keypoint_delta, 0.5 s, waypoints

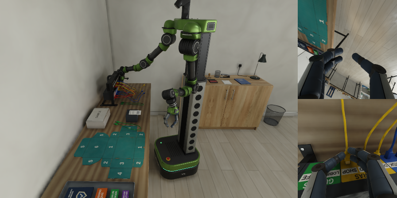R -360 842 1965, -11 98 -16, 7 -15 -99, 7, tips 0 -13 144, 12 9 146, -12 13 147. L 151 745 994, -24 88 -41, 93 33 16, 22, tips 0 20 146, 12 -19 147, -12 -19 147. Base. Camera 1706, 0 46 89, 100 1 0

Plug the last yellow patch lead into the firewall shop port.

R493499500500500493499502507t500508497i500495498m500491497 L500500500495499499504502501t500500500i500500500m500500500 B500500500
